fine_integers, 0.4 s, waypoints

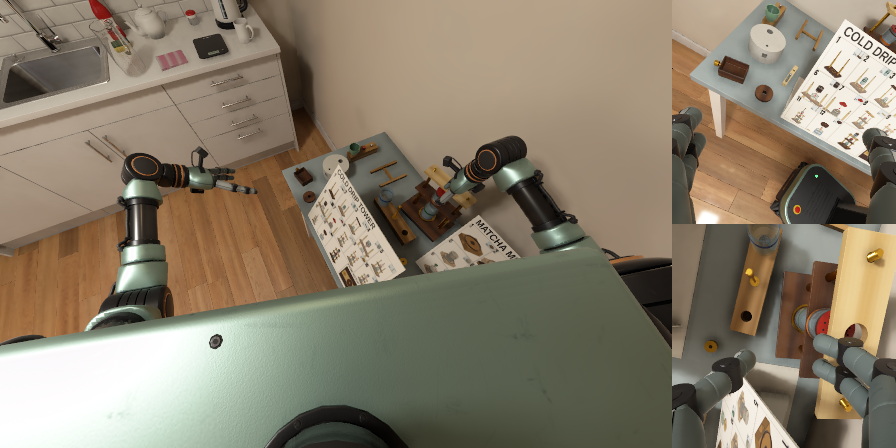R 446 -420 278, 20 2 -98, 59 -80 10, 47, tips 0 -32 145, 12 32 147, -12 32 147. L 574 216 314, 26 -70 -67, -75 -58 31, 126, tips 0 75 145, 12 -74 147, -12 -74 147. Base. Camera 114 -11 890, 42 -7 -90, -16 -99 0
44636,-41997,27755,29300,9706,3031,4677,0,-3209,14526,1151,3185,14668,-1152,3169,14661,57408,21616,31450,22416,-9271,7379,12610,0,7514,14544,1152,-7408,14653,-1152,-7408,14653,0,0,0

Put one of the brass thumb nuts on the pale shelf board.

37265,-36349,22104,27509,11453,3273,3994,0,-3087,14598,1152,3043,14680,-1152,3028,14673,57419,21631,31445,22422,-9262,7368,12610,0,7515,14544,1152,-7410,14652,-1151,-7410,14652,-5,7,0
